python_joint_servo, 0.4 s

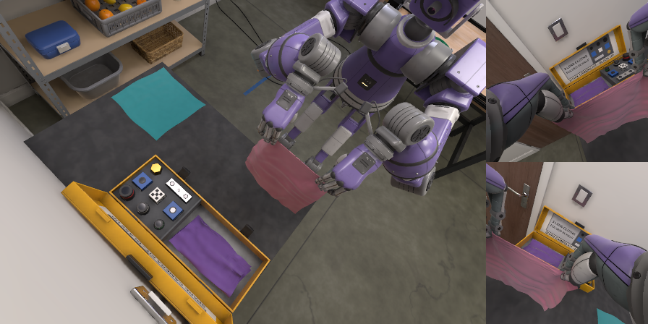R joints 85 20 -32 106 32 -107 42, 574 -91 1115, 9 10 -99, 100 1 9, 0, tips 15 43 124, 22 50 126, 7 49 127, -13 47 122. L joints 86 18 -34 106 31 -108 44, 573 76 1116, 9 -10 -99, -100 -1 -9, 0, tips 15 -44 124, 23 -51 126, 8 -51 128, -13 -47 122. Torso joints 449. Base. Camera 952 -24 1663, -44 -13 -89, -64 74 21
right.servo_j([1.480, 0.356, -0.564, 1.849, 0.567, -1.859, 0.731])
right.gripper.move(0.000)
right.move_thumb(0.015, 0.043, 0.124)
right.move_index(0.022, 0.050, 0.126)
right.move_middle(0.007, 0.049, 0.127)
right.move_ring(-0.013, 0.047, 0.122)
left.servo_j([1.494, 0.322, -0.594, 1.843, 0.538, -1.877, 0.772])
left.gripper.move(0.000)
left.move_thumb(0.015, -0.044, 0.124)
left.move_index(0.023, -0.051, 0.126)
left.move_middle(0.008, -0.051, 0.128)
left.move_ring(-0.013, -0.047, 0.122)
torso.move(0.449)
base.move(0.000, 0.000, 0.000)

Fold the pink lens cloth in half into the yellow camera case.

right.servo_j([1.532, 0.335, -0.552, 1.773, 0.595, -1.877, 0.708])
right.move_thumb(0.020, 0.073, 0.107)
right.move_index(0.018, 0.029, 0.115)
right.move_middle(0.006, 0.037, 0.119)
left.servo_j([1.545, 0.297, -0.579, 1.761, 0.569, -1.894, 0.749])
left.gripper.move(0.001)
left.move_thumb(0.019, -0.075, 0.108)
left.move_index(0.018, -0.030, 0.116)
left.move_middle(0.005, -0.038, 0.120)
